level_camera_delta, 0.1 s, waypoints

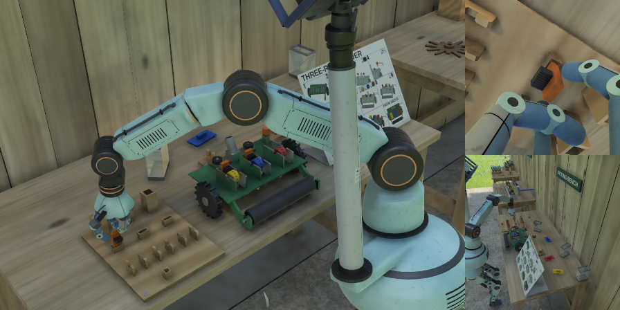R -330 996 1168, -6 100 6, -65 -8 76, 43, tips 0 28 102, 26 15 146, -26 15 147. Base. Camera 1054, -2 55 84, 100 4 0

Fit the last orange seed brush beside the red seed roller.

R500500500500501500496t500500501i496498501m504498501 B500500500
